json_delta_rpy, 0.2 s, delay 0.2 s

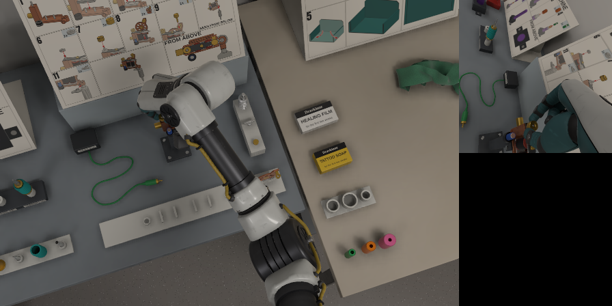R 579 -432 219, 0 0 -100, 91 40 0, 2, tips 15 34 124, 16 58 125, 7 44 72, -10 40 64, -21 40 57. Base. Camera 200 -209 1327, 19 -22 -96, -75 -66 0

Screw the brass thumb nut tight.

{"arm": {"rotation": {"roll": 0.1, "pitch": 0.1, "yaw": -4.5}, "grip": 0.00, "middle": {"middle_x": -0.2, "middle_y": 0.1, "middle_z": -1.7}, "ring": {"ring_x": 0.0, "ring_y": 0.0, "ring_z": -1.6}, "little": {"little_x": 0.1, "little_y": 0.2, "little_z": -0.9}}}
